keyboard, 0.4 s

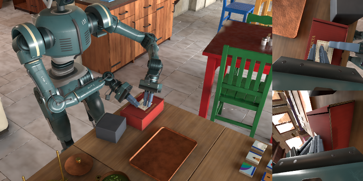R 4 858 1150, 74 48 -47, -40 88 26, 0. L 56 852 1144, -18 89 -41, -83 9 55, 13. Base. Camera 942, 0 56 83, 100 0 0

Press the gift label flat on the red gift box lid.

L> f9
